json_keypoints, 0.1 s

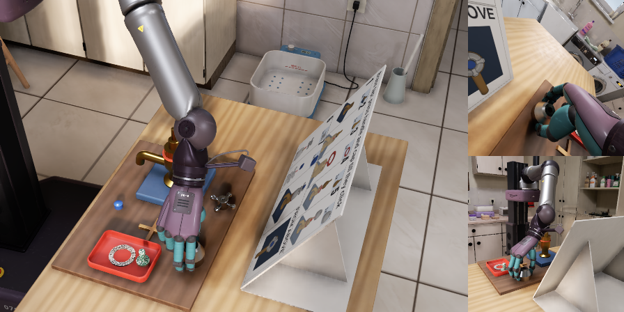R 622 -414 29, 0 0 -100, 5 -100 0, 44, tips 15 18 124, 24 77 125, 6 76 125, -10 40 64, -21 40 57. Camera 860 -1102 946, -17 72 -68, 97 25 2
{"arm": {"points": [622.0, -413.8, 148.5, 620.6, -382.5, 28.4, 623.6, -446.1, 28.7], "thumb": [15.3, 17.7, 124.2], "index": [23.7, 76.8, 125.1], "middle": [6.2, 76.0, 124.8], "ring": [-9.8, 39.9, 63.8], "little": [-21.0, 39.5, 57.2]}}

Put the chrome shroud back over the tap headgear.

{"arm": {"points": [622.2, -413.5, 160.3, 620.9, -389.8, 40.2, 623.6, -438.2, 40.4], "thumb": [16.3, 34.5, 121.2], "index": [22.7, 66.8, 124.0], "middle": [6.2, 68.0, 122.8], "ring": [-9.8, 39.9, 60.7], "little": [-20.5, 39.5, 55.3]}}
